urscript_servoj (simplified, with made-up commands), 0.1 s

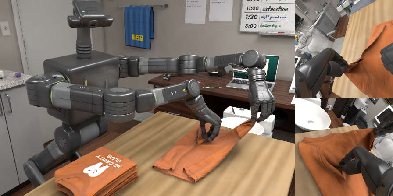R joints 96 -5 -94 71 66 -66 55, 527 173 25, -8 -4 -100, 88 47 -9, 0, tips 14 37 125, 22 49 125, 6 50 127, -13 47 121, -28 48 110. L joints 98 25 -73 39 101 -75 -42, 690 207 130, 0 0 -100, -58 82 0, 0, tips 13 -41 123, 22 -48 125, 2 -48 125, -12 -47 122, -28 -49 109. Torso joints 223. Base. Camera 882 -752 543, -54 77 -34, 82 57 -2
right: servoj([1.6826, -0.0941, -1.6330, 1.2428, 1.1496, -1.1548, 0.9519])
right: rq_move(255)
right: set_thumb([0.014, 0.037, 0.125])
right: set_index([0.022, 0.049, 0.125])
right: set_middle([0.006, 0.050, 0.127])
right: set_ring([-0.013, 0.047, 0.121])
right: set_little([-0.028, 0.048, 0.110])
left: servoj([1.7163, 0.4415, -1.2691, 0.6850, 1.7704, -1.3060, -0.7404])
left: rq_move(255)
left: set_thumb([0.013, -0.041, 0.123])
left: set_index([0.022, -0.048, 0.125])
left: set_middle([0.002, -0.048, 0.125])
left: set_ring([-0.012, -0.047, 0.122])
left: set_little([-0.028, -0.049, 0.109])
set_torso([0.223])
set_base([0.000, 0.000, 0.0000])

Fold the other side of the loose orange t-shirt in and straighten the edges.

right: servoj([1.6910, -0.0911, -1.6274, 1.2549, 1.1474, -1.1602, 0.9599])
right: set_thumb([0.020, 0.076, 0.105])
right: set_index([0.018, 0.028, 0.114])
right: set_middle([0.005, 0.037, 0.120])
left: set_thumb([0.020, -0.074, 0.105])
left: set_index([0.018, -0.028, 0.114])
left: set_middle([0.005, -0.037, 0.119])
set_base([0.000, 0.000, -0.0003])
